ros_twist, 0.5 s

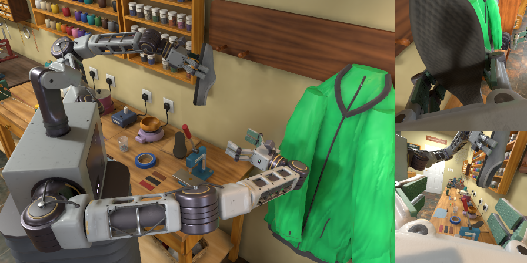R 587 97 1330, -66 74 11, 73 67 -9, 112. L 499 382 1483, 88 -15 -44, -16 -99 1, 65. Camera 323 -795 2002, 11 81 -57, 99 -12 2

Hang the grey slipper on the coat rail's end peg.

right_twist: {linear: {x: 0.000, y: -0.001, z: 0.000}, angular: {x: 0.00, y: 0.00, z: 0.00}}
right_gripper: {position: 0.112}
left_twist: {linear: {x: 0.023, y: 0.114, z: 0.054}, angular: {x: 0.03, y: -0.12, z: 0.72}}
left_gripper: {position: 0.063}
